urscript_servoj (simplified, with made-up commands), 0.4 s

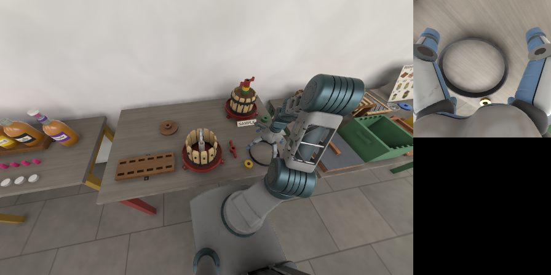R joints 70 -43 22 128 0 29 64, 387 -297 46, 0 0 -100, -3 -100 0, 160, tips 0 -108 148, 110 0 147, 0 110 146, -110 0 147. Torso joints 578. Base. Head -12 54. Camera 11 148 761, 58 -12 -81, -21 -98 0
servoj([1.2279, -0.7508, 0.3906, 2.2360, -0.0007, 0.5136, 1.1238])
rq_move(0)
set_thumb([0.000, -0.108, 0.148])
set_index([0.110, 0.000, 0.147])
set_middle([0.000, 0.110, 0.146])
set_ring([-0.110, 0.000, 0.147])
set_torso([0.578])
set_base([0.000, 0.000, 0.0000])
set_head([-0.2087, 0.9418])

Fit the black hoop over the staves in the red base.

servoj([1.2643, -0.7677, 0.3336, 2.3346, -0.0015, 0.4755, 1.1047])
set_thumb([0.000, -0.107, 0.149])
set_index([0.108, 0.000, 0.148])
set_middle([0.000, 0.107, 0.149])
set_ring([-0.107, 0.000, 0.148])
set_base([0.000, 0.000, -0.0002])
